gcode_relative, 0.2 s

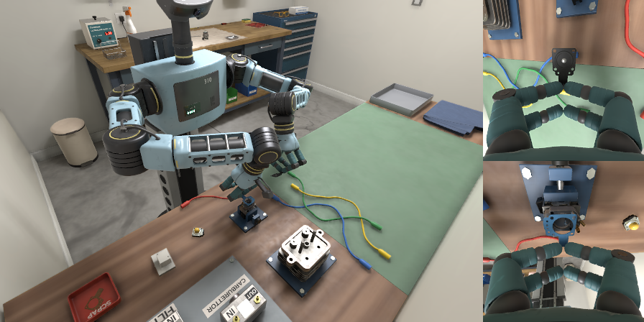R 441 -134 919, -37 -4 -93, -7 -99 7, 2, tips 19 -9 109, 19 9 110, -19 8 108, -19 -8 108. L 503 32 928, 33 -17 -93, -94 6 -35, 1, tips 19 8 109, 19 -9 109, -19 -8 108, -19 8 108. Base. Camera 804 -509 1460, -53 57 -63, 72 69 2

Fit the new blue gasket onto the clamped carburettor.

T1 G91 G1 X0.2 Y-0.7 Z-3.6 A0.0 B0.0 C0.0 S0.1
T2 G91 G1 X0.0 Y0.0 Z0.0 A0.0 B0.0 C0.0 S0.0
